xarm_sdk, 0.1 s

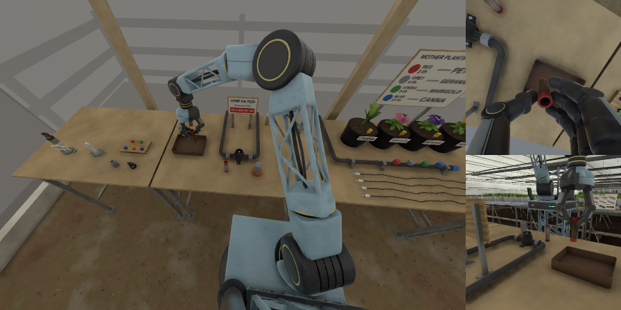R 608 524 174, -1 3 -100, -39 92 3, 21, tips 0 -21 175, 30 16 177, 0 23 179, -30 16 177. Camera 13 214 816, 58 8 -81, 13 -99 0
arm.set_servo_cartesian([608.4, 523.9, 173.8, 178.1, 0.2, -157.1])
arm.set_gripper_position(115)
arm.move_thumb(0.0, -21.3, 174.9)
arm.move_index(30.3, 16.1, 176.7)
arm.move_middle(0.0, 22.7, 178.7)
arm.move_ring(-30.3, 15.8, 176.8)

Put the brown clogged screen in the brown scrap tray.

arm.set_servo_cartesian([609.7, 532.0, 143.0, 177.8, 0.8, -157.0])
arm.set_gripper_position(33)
arm.move_thumb(0.0, -16.3, 173.4)
arm.move_index(30.3, 16.8, 176.8)
arm.move_middle(0.0, 13.9, 176.2)
arm.move_ring(-30.3, 16.2, 176.8)
